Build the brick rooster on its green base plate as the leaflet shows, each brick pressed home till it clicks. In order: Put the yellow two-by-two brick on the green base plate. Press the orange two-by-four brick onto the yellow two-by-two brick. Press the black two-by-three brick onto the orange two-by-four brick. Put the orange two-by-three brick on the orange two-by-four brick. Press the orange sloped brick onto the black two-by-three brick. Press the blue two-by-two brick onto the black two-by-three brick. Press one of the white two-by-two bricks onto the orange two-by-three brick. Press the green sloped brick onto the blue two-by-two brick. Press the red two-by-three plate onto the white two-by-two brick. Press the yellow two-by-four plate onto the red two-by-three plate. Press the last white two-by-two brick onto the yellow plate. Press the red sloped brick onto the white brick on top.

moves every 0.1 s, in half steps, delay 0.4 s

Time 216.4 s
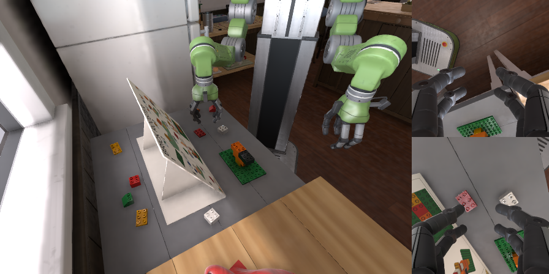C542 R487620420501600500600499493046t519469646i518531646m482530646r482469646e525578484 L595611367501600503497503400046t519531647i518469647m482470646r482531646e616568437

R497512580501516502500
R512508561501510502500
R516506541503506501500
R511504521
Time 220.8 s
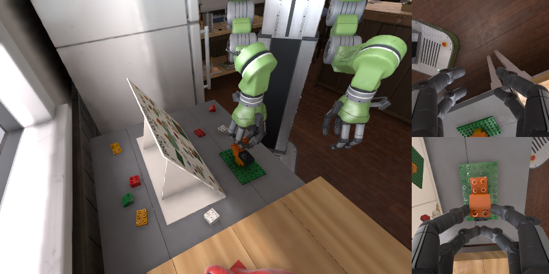C542 R527611363500600501590500543026t518479646i518521646m482506642r482494642e529562439 L595611367501600503497503400046t519531647i518469647m482470646r482531646e616568437

Ri499479492
R498500501
R498510501t500514495i499480493m500496498r500505498
R496520502498502501500
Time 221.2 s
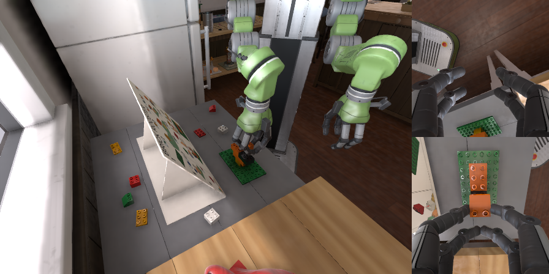C542 R529612361500600500589500545026t518479647i518521646m482506642r482494642e530562437 L595611367501600503497503400046t519531647i518469647m482470646r482531646e616568437

R496520502t500513495i499481493m500497498r500503498
R499518503498500501500i499482493
R499514503i499482494m500497499r500503499
R499512503t500514495i499480493m500496498r500504498
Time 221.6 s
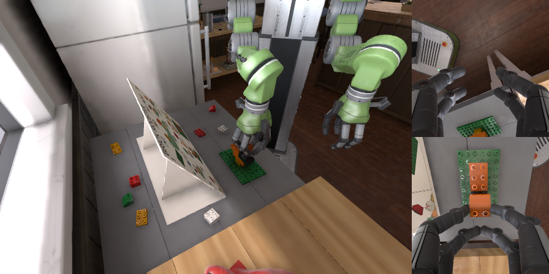C542 R528615361500600500590500544026t518479647i518521646m482506642r482494642e530563438 L595611367501600503497503400046t519531647i518469647m482470646r482531646e616568437

R501506502t500515495i499479493m500495498r500505498
Rt500515494i499479492
Ri499479493
Ri499480493
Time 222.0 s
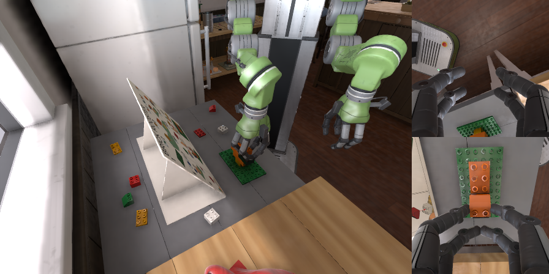C542 R528619361499600499589501545026t518479647i518521646m482506642r482494642e530564438 L595611367501600503497503400046t519531647i518469647m482470646r482531646e616568437

Ri499479493
R500506504497500499500i499479493
R499514507496500497500i499479492r500506497
R499520512i498478492m500494498
R498524514t500516494i498477491m500493497r500507497
Rt500517494i498476491m500491496r500509496
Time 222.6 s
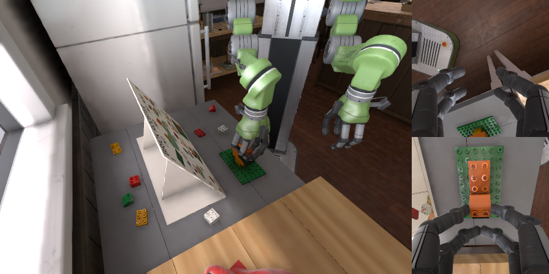C542 R528619361499600499589501545026t518479646i518521646m482506642r482494642e530564439 L595611367501600503497503400046t519531647i518469647m482470646r482531646e616568437

R498518510t501519493i498475490m500490495r500510495
Ri498475490
Ri498475490r500510495
Rt500514495i499481493m500493496r500508496
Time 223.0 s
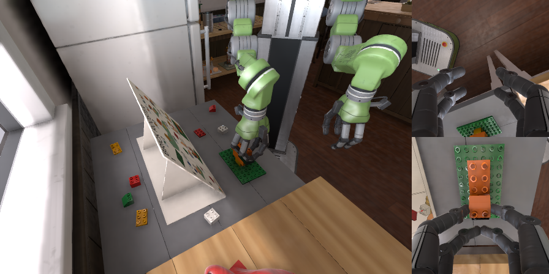C542 R528620361500600497589501545025t518479646i518520646m482506642r482494642e529565440 L596611367501600503497503400046t519531647i518469647m482470646r482531646e616568437

R499512507t500505499i500493499m500497499r500503499
R500506504t500499500i500500501m500501500r500499500
R499502503t500499500i500501500m500501500
R501498502t500498500i500501500m500502500r500498500
Rt500498500i500502500m500502500r500498500
R501494502t500494500i500505500m500508501r500492501
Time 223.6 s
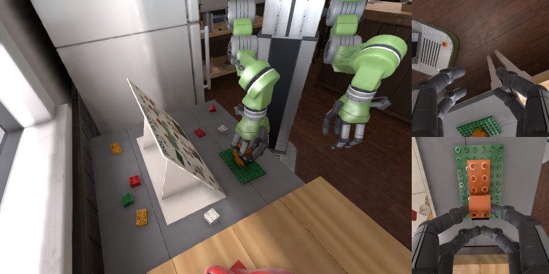C542 R528620361500600498589501545028t518478646i518521646m482506642r482493642e529565439 L595611367501600503497503400046t519531647i518469647m482470646r482531646e616568437

R499486503t500491500i500509500m500518503r500482503
R497476504500502500500t500493500i500507500m500519504r500482504
R490468512500510500500t500498500i500504500m500515503r500485503
R478464524500520500500
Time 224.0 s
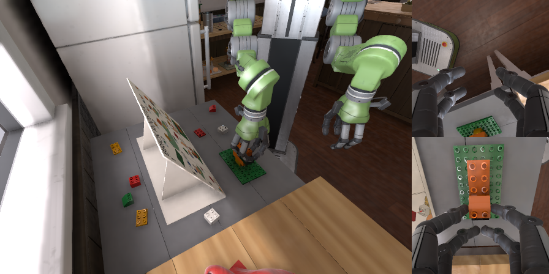C542 R528620361500600498589501545034t518475646i518524646m482510642r482490642e529565439 L595611367501600503497503400046t519531647i518469647m482470646r482531646e616568437

R459468547502540499500m500504501r500496501
R440476568502558499500
R430484584502570499500r500498500
R425490591502576499500m500501500r500499500
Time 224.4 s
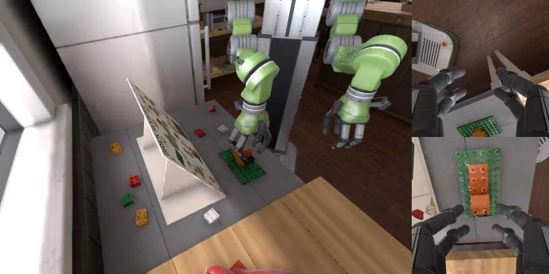C542 R526614363500600498593501538046t518469646i518531646m482528646r482472646e529565441 L595611367501600503497503400046t519531647i518469647m482470646r482531646e616568437

R421496593502578499500
R421500593502576499500
R424504594504574498500
R425504596504572498500
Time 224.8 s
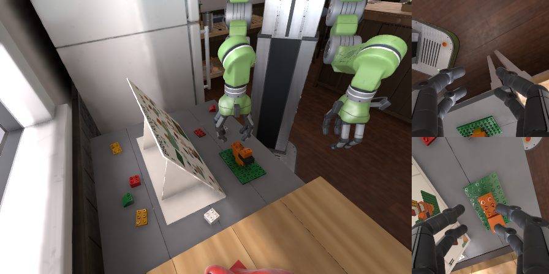C542 R512610380500600497599499490046t518469646i518531646m482530647r482470646e524570454 L595611367501600503497503400046t519531647i518469647m482470646r482531646e616568437

R425506596502572499500
R423508596503572501500
R422510595504574500500
R422510595504576498500
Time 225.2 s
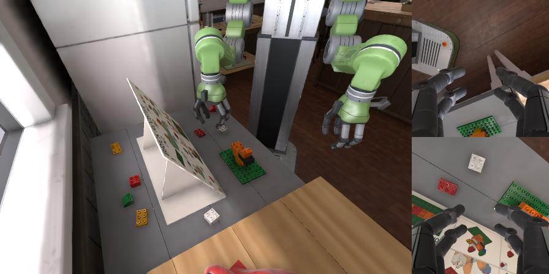C542 R496610400501600498579498439046t518469646i518531646m482531647r482470646e521574468 L595611367501600503497503400046t519531647i518469647m482470646r482531646e616568437

R421512593502580499500
R419514589503584501500
R417516584503586501500
R416518578503582501500
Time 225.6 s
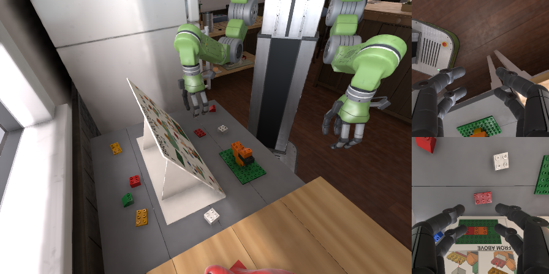C542 R479611420501600498535498407046t518469646i518531646m482531647r482470646e520577479 L595611367501600503497503400046t519531647i518469647m482470646r482531646e616568437

R413524563503572501500
R413530545503560501500
R416534515503538501500
R426532490503516501500
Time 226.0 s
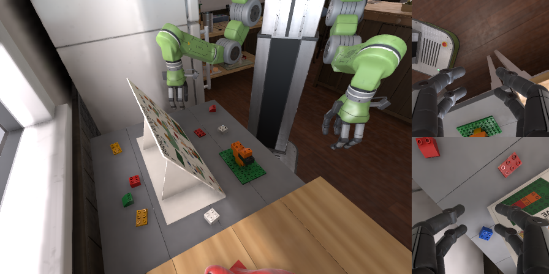C542 R459615439500600499468499405046t518469646i518531646m482531647r482470646e517581483 L595611367501600503497503400046t519531647i518469647m482470646r482531646e616568437

R442524473501504502500
R459514467
R474508470
R483502479
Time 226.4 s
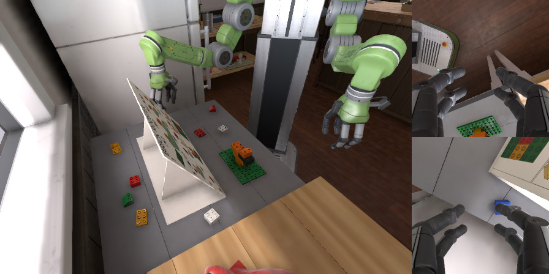C542 R444622442501600500447501415046t518469646i518531646m482531647r482470646e506583479 L595611367501600503497503400046t519531647i518469647m482470646r482531646e616568437

R493500490
hold
hold
hold
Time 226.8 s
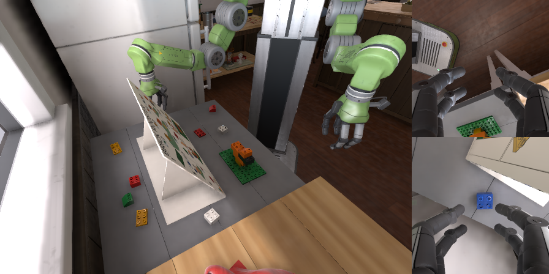C542 R436625436501600500447501416046t518469646i518531646m482531647r482470646e500581475 L595611367501600503497503400046t519531647i518469647m482470646r482531646e616568437

R502514499
R501532497
R502540499
R500540500t500502500i500498500m500497500r500503500
